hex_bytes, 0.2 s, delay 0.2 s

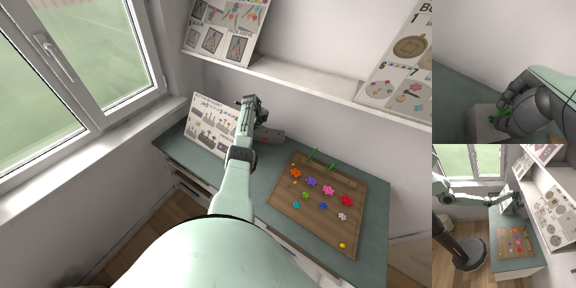R 251 685 745, 2 100 1, 76 -2 65, 13, tips 20 39 149, 28 72 150, 5 71 150, -13 48 80. Base. Camera 1618, 0 77 64, 100 0 0

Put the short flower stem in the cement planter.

800800808800800800FF8800800800800800800800800800800800800800800800
